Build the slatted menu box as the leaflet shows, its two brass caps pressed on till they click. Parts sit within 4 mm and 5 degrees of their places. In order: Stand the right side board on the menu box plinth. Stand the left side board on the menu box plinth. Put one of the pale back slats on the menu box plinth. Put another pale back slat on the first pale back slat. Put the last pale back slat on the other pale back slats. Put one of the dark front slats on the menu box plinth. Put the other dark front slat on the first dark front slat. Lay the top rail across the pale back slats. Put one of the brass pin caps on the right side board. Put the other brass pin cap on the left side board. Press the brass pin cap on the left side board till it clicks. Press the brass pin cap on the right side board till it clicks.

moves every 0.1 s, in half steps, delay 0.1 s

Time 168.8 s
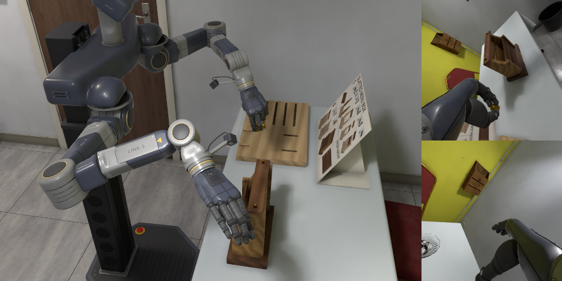C535 R506673417521591464547458422096t515488623i521606624m504606625r487607622l472604602e408658441 L531704562525597505480500598009t515467624i524445626m506441625r490458556l478458551e500658661

L481464399498516500500e551480413
L483468399498516498500e544482408
L483470399500516498500e538484404
L485472399498516500500e530488405
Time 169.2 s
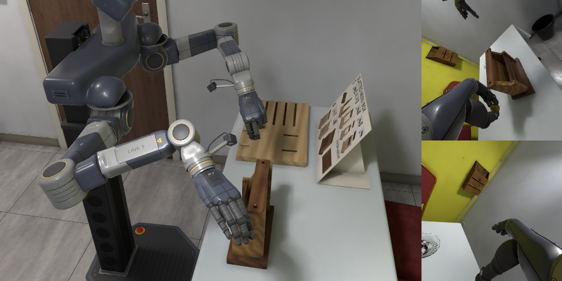C535 R506673417521591464547458422096t515488623i521606624m504606625r487607622l472604602e408658441 L527698539525597502492500600009t515467624i524445626m506441625r490458556l478458551e510653641

L487474399498516500500e523492400
L487478397498516500500e517498396
L487480397498516498500e509496397
L489484397498516498500e501498396
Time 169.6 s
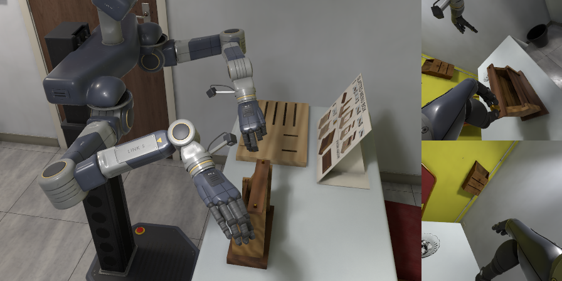C535 R506673417521591464547458422096t515488623i521606624m504606625r487607622l472604602e408658441 L524693515525597499505500600009t515467624i524445626m506441625r490458556l478458551e514652619

L491486396498516498500e493500396
L491490396498516500500
L493496396498516500500
L495504396498516498500
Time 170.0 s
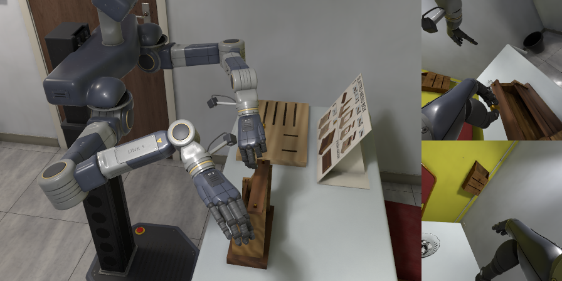C535 R506673417521591464547458422096t515488623i521606624m504606625r487607622l472604602e408658441 L522691491524597495517500599009t515467624i524445626m506441625r490458556l478458551e510653595

L497512400498516498500
L499524414498514498500e449512400
L500532434498510498500e451510418
L501530462498506498500
